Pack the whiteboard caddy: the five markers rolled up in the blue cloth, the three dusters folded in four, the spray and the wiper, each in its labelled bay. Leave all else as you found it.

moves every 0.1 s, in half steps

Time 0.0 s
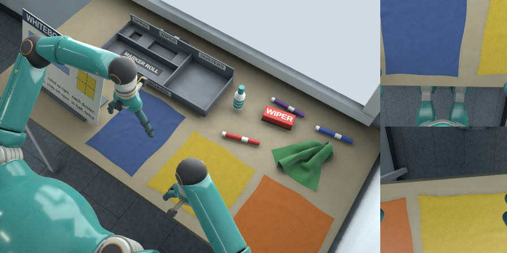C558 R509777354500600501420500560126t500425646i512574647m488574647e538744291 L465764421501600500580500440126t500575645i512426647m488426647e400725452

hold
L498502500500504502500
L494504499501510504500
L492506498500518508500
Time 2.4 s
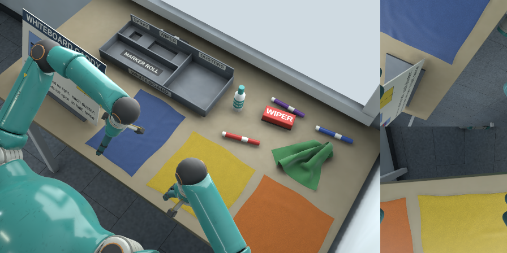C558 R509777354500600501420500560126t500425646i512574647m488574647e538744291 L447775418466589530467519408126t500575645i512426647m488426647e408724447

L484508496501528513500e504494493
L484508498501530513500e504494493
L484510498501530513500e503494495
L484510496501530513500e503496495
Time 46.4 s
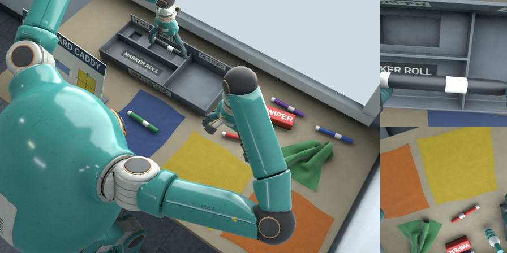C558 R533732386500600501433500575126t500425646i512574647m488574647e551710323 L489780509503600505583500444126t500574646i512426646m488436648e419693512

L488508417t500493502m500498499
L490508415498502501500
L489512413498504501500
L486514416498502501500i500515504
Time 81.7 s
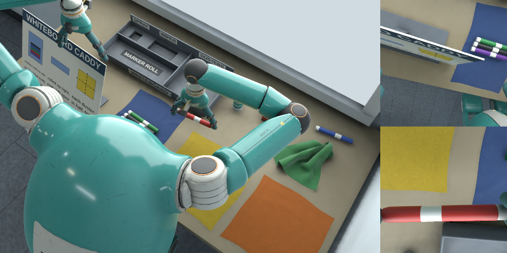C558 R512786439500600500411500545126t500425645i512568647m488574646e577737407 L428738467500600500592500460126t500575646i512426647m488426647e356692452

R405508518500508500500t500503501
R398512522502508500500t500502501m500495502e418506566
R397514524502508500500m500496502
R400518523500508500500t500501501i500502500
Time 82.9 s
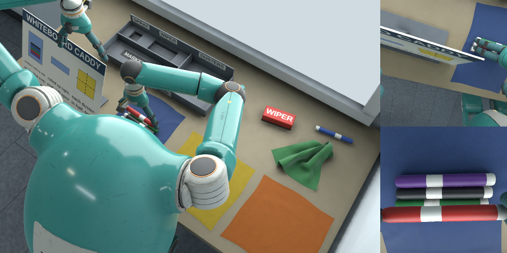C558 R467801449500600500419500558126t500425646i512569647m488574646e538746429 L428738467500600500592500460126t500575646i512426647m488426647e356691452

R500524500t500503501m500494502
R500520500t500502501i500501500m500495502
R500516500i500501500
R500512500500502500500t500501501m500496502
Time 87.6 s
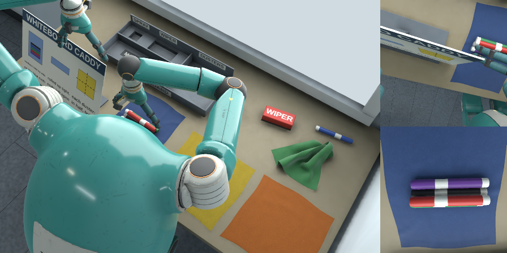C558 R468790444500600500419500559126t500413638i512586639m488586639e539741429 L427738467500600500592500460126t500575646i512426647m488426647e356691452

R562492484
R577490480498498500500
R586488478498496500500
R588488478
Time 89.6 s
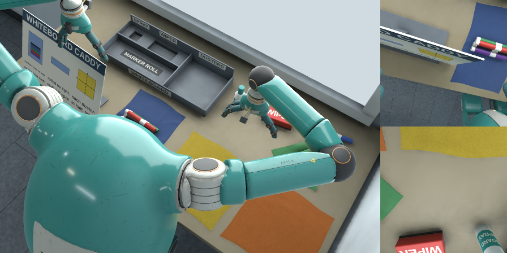C558 R561781429501600501413500549126t500413638i512586639m488586639e598724365 L427738467500600500592500460126t500575646i512426647m488426647e356691452

R591498498
R591498500500498498500
R591498500502498499500
R588498501502496499500
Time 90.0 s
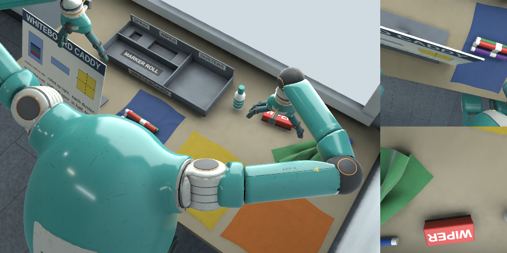C558 R581781429502600502412500547126t500413638i512586639m488586639e598721356 L427738467500600500592500460126t500575646i512426647m488426647e356691452

R588498503
R587500505500498498500
R587500507500498498500
R584500508503496497500
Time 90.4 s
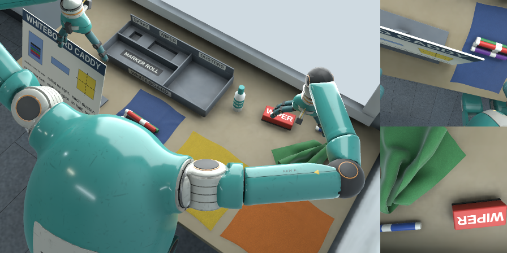C558 R601780430502600503411500545126t500413638i512586639m488586639e598721354 L427738467500600500592500460126t500575646i512426647m488426647e356691452

R582504512
R581512514502498499500
R578522517e499512531
R578530519500498498500
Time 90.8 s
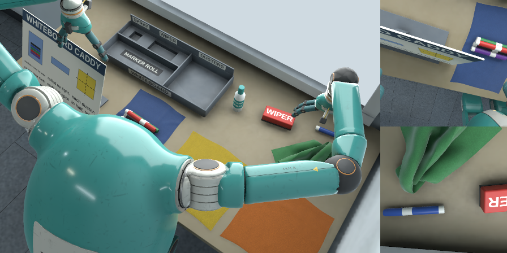C558 R619783433502600505410500544126t500413638i512586639m488586639e598724359 L428738467500600500592500460126t500575646i512426647m488426647e356691452

R577538521502498499500
R573544520502498499500
R559536519
R541526516500498498500
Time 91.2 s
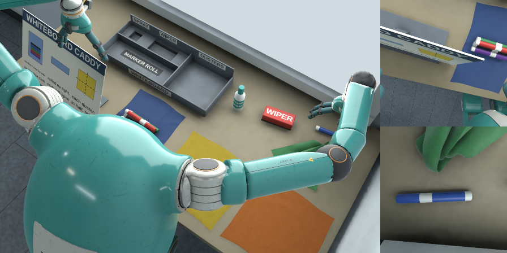C558 R635791437502600506409499542126t500413638i512586639m488586639e597730370 L428738467500600500592500460126t500575646i512426647m488426647e356691452

R522514510
hold
hold
hold
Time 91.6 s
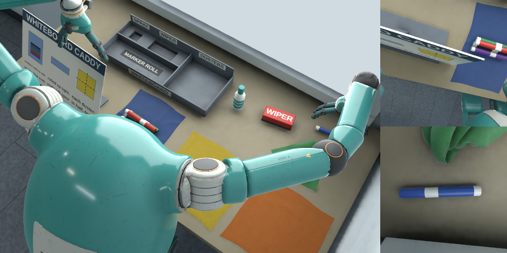C558 R638793438503600506409500542126t500413638i512586639m488586639e596732373 L427738467500600500592500460126t500575646i512426647m488426647e356691452

R502512500
R504524501
R503536503
R505542503498502501500
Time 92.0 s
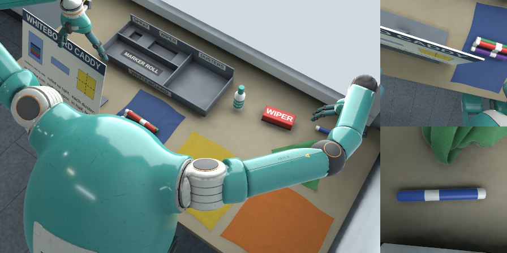C558 R639797438503600506409500542126t500413638i512586639m488586639e595734374 L427738467500600500592500460126t500575646i512426647m488426647e356691452

R503544505
R503542505
R504538501
R502534500
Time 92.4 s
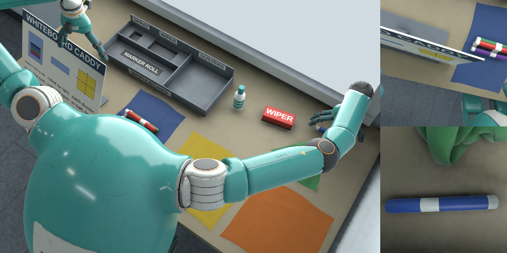C558 R639807439502600505409500542126t500413638i512586639m488586639e593739378 L427738467500600500592500460126t500575646i512426647m488426647e356691452

R500526500
R500518502
R500508502
hold
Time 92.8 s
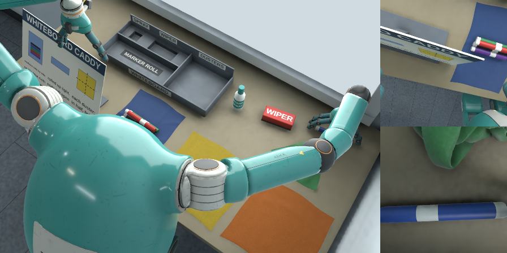C558 R639811439502600505409500542126t500413638i512586639m488586639e592741380 L427738467500600500592500460126t500575646i512426647m488426647e356691452

hold
Rt500504503i500497502m500496503
Rt500512507i500489507m500488507
Rt500512507m500488507
Rt500509504i500490505m500495503
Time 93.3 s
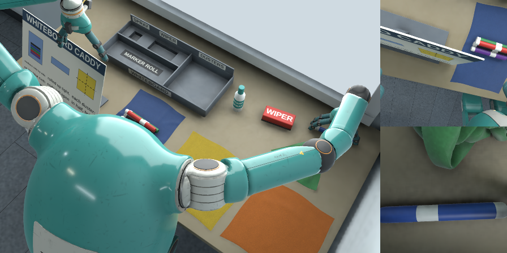C558 R640811439502600505409500542126t500422644i512578644m488577645e592741379 L427738467500600500592500460126t500575646i512426647m488426647e356691452

Rt500501501i500495503m500496502
Ri500497501m500497501
Rt500498499i500499500m500498501
Rt500504501i500495501m500495502
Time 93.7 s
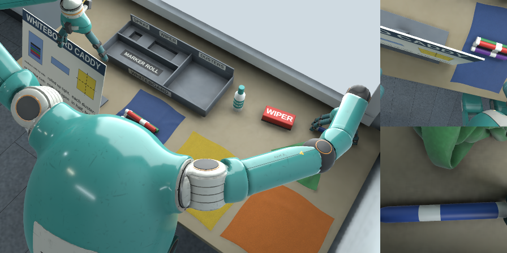C558 R639811439502600505409500542126t500422644i512574646m488574646e592741379 L427738467500600500592500460126t500575646i512426647m488426647e356691452

Rt500511504i500492503m500491503
Ri500493503
Rt500511505i500490503m500489503
Rt500509504i500491502m500491502
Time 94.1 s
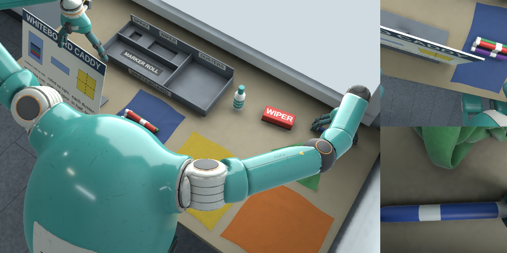C558 R639811439502600505409500542126t500424645i512572647m488572647e592741379 L427738467500600500592500460126t500575646i512426647m488426647e356691452

Rt500508503i500492502
Ri500494502m500493502
Rt500508503m500493502
Rt500507503i500495502m500494502
Rt500506502
Ri500495501m500495501
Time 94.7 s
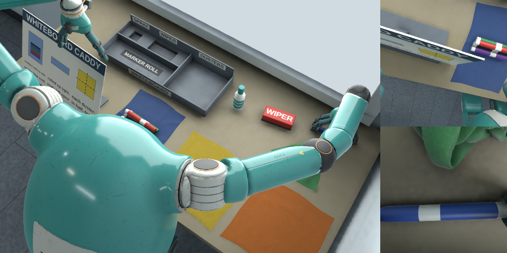C558 R639811439502600505409500542126t500424645i512573646m488572646e592741379 L427738467500600500592500460126t500575646i512426647m488426647e356691452

R500500500t500506502
R500496500t500505502i500496501
R500484500t500504502
R500472500i500497501m500496501
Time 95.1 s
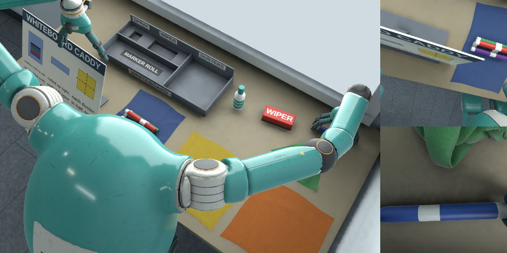C558 R640808439502600505409500542126t500423645i512572646m488572646e593740379 L428738467500600500592500460126t500575646i512426647m488426647e356691452

R498462500t500503501i500498501m500497501
R494452501
R488434499t500503501
R480422497
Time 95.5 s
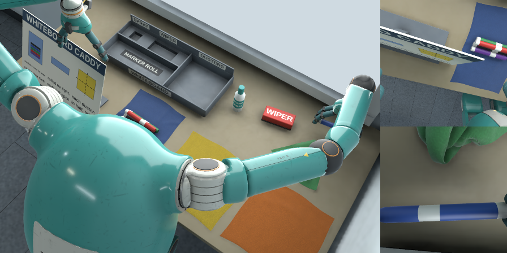C558 R637796439502600505409500542126t500423644i512573646m488572646e595735375 L428738467500600500592500460126t500575646i512426647m488426647e356691452

R480426497t500502501e510458478
R484442498
R490470498
R496490501
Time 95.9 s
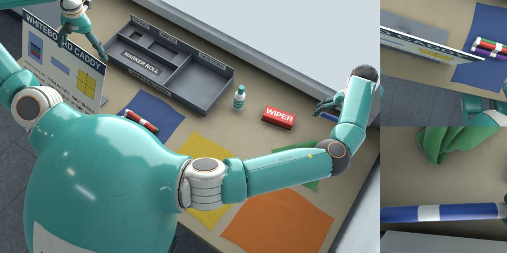C558 R634786438502600505409500542126t500423644i512572646m488572646e596728372 L427738467500600500592500460126t500575646i512426647m488426647e356691452

hold
Ri500499500
hold
hold
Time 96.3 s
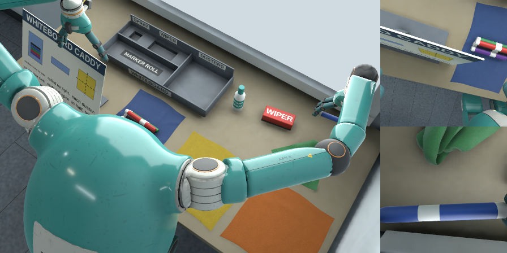C558 R634786439502600505409500542126t500423644i512573646m488572646e596728372 L427738467500600500592500460126t500575646i512426647m488426647e356691452

hold
hold
hold
R483496496
R462490488498502500500
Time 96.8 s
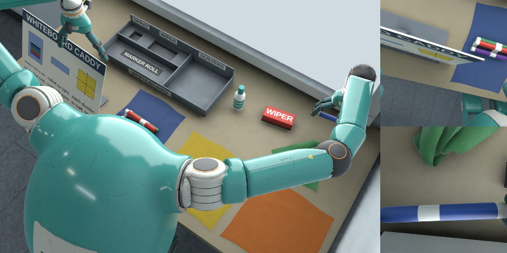C558 R631785438502600505409500542126t500423644i512573646m488572646e596728371 L428738467500600500592500460126t500575646i512426647m488426647e356691452

R443484482498504501500
R427480480497504503500
R418480480
R416482481498504501500
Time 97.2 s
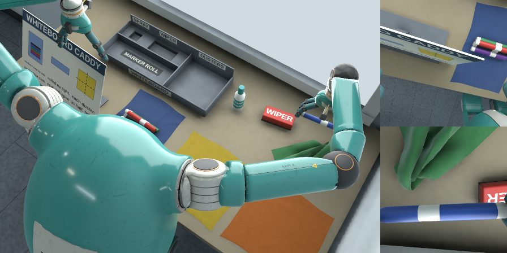C558 R615781434502600503411500545126t500423644i512573646m488572646e598725361 L428738467500600500592500460126t500575646i512426647m488426647e356691452

R415484485495504503500
R415488487495504503500
R418492490497504503500
R417496494e500492500
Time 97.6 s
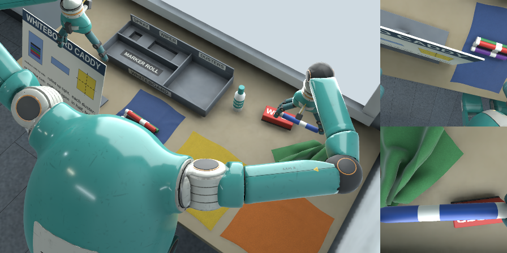C558 R596779431501600500412500547126t500423644i512573646m488572646e598722357 L427738467500600500592500460126t500575646i512426647m488426647e356691452

R416498498500502502500e500492502
R416500500
R415500502500502502500
R413504503500504502500
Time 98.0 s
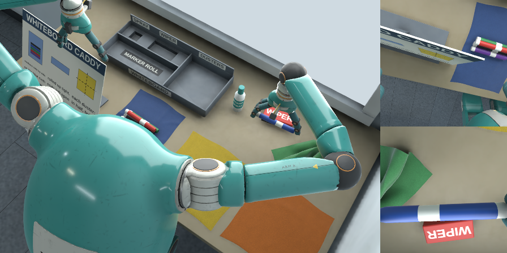C558 R577779431500600500413500549126t500423644i512573646m488572646e598722360 L427738467500600500592500460126t500575646i512426647m488426647e356691452

R414500506
R412502507500502500500
R411504509498502500500
R411504509500502502500
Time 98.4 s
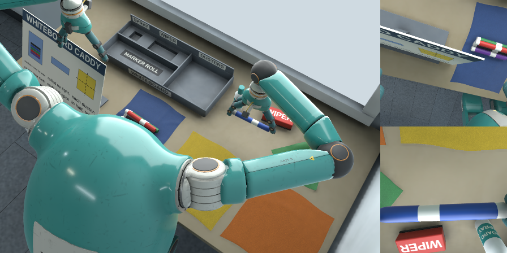C558 R558780433501600500414501551126t500423644i512573646m488572646e597726369 L427738467500600500592500460126t500575646i512426647m488426647e356691452

R413504510500502502500
R413504511500504500500e479514567
R410504513
R413504511500502500500
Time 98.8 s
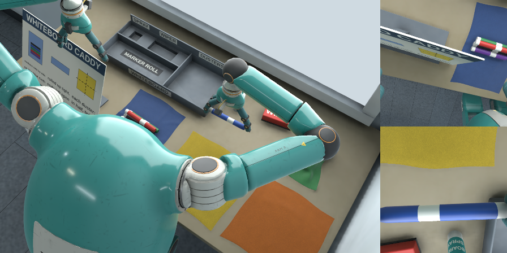C558 R538781435500600500415500553126t500423644i512573646m488572646e592730383 L427738467500600500592500460126t500575646i512426647m488426647e356692452

R411506511
R413506511500502502500
R413506511500504500500
R413506511
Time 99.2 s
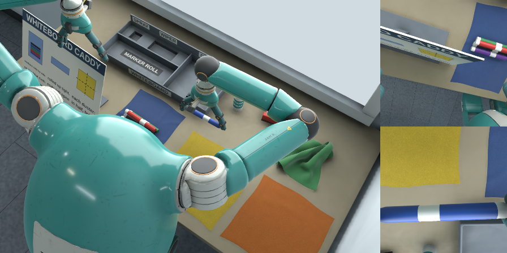C558 R519782438500600500416500555126t500423644i512573646m488572646e583734400 L428738467500600500592500460126t500575646i512426647m488426647e356691452

R409508511502502500500
R404512511
R398514514500502500500
R393516515500504500500
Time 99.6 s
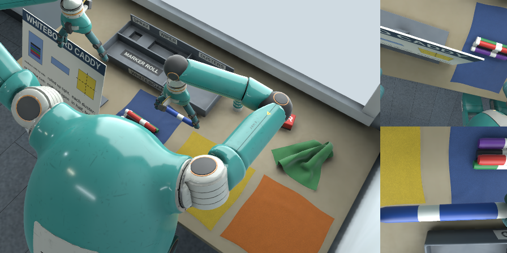C558 R497785441500600500417501556126t500423644i512573646m488572646e568738415 L428738467500600500592500460126t500575646i512426647m488426647e356691452

R391518514
R398520514502502500500
R404524513e416506541
R417524512501502502500
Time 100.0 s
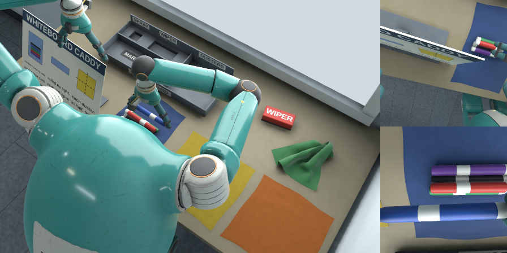C558 R475790444500600500418500558126t500423644i512573646m488572646e548740427 L427738467500600500592500460126t500575646i512426647m488426647e356692452

R430524509501504502500
R445524507
R464526505500502500500
R481528503
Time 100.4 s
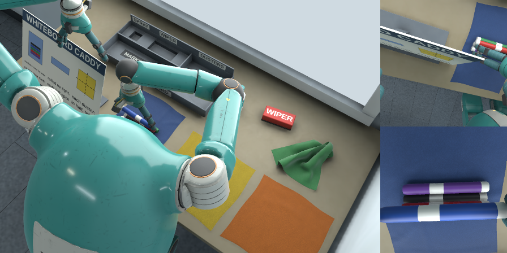C558 R465796446500600499420500560126t500423644i512573646m488572646e536743430 L427738467500600500592500460126t500575646i512426647m488426647e356692452

R489532503
R494532501
R498528500
R500524500
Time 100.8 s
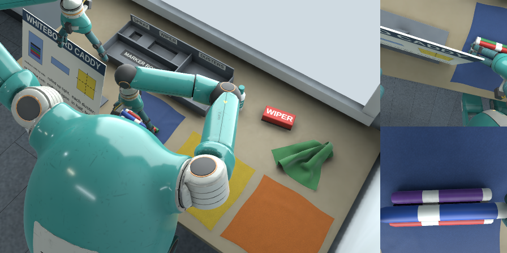C558 R463802446500600500420500560126t500423644i512573646m488572646e535746429 L427738467500600500592500460126t500575646i512426647m488426647e356692452

R500520500
R500516502
R500514502
R502510500
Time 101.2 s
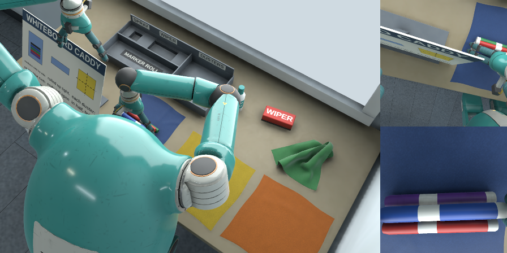C558 R463806446500600500420500560126t500423644i512573646m488572646e534749429 L427738467500600500592500460126t500575646i512426647m488426647e356692452

R502506500
R501504502
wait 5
R500500498
hold
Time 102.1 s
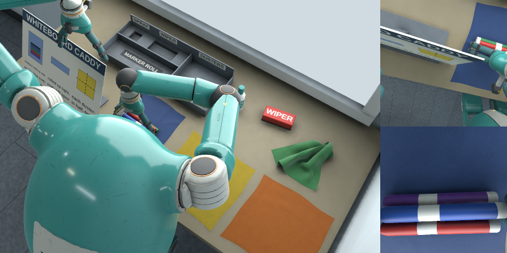C558 R464807446500600500420500560126t500423644i512573646m488572646e535749429 L427738467500600500592500460126t500575646i512426647m488426647e356692452

hold
hold
Rt500501501m500499501
Rt500499500i500500501m500500501
Rt500499499i500502500m500501500
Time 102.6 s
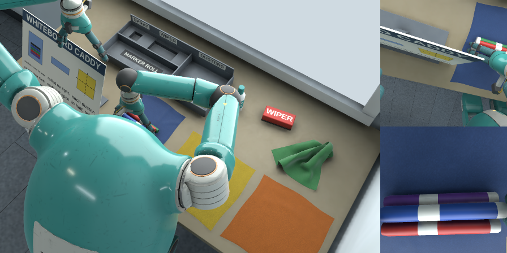C558 R464807446500600500420500560126t500421644i512573646m488573646e535749428 L427738467500600500592500460126t500575646i512426647m488426647e356692452

Rt500498499i500503500m500503500
Rt500496498i500504499m500504499
Rt500492495i500509495m500510495
Rt500492494i500510493m500511493
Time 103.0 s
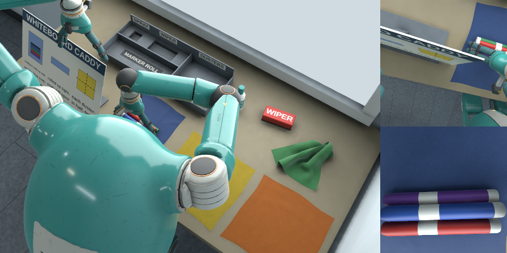C558 R464807446500600500420500560126t500416641i512580643m488580644e535749428 L427738467500600500592500460126t500575646i512426647m488426647e356692452

Rt500495496m500508494
hold
Ri500502499
Rm500501500
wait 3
